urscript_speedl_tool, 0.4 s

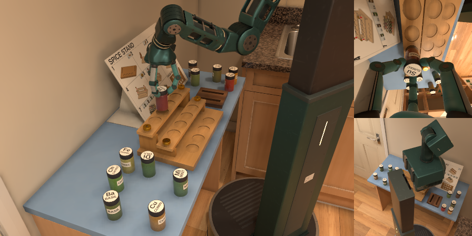R -65 493 869, -2 99 -13, 60 -10 -80, 37, tips 0 -27 152, 22 13 152, -24 14 152. Base. Camera 680, -2 57 82, 100 3 0

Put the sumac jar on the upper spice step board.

speedl(in_tool([0.004, -0.005, 0.025, 0.02, 0.02, 0.00]), a=5)
rq_move(218)
set_thumb([0.000, 0.000, 0.000])
set_index([0.000, 0.000, 0.000])
set_middle([0.004, 0.001, -0.001])
set_base([0.000, 0.000, 0.000])
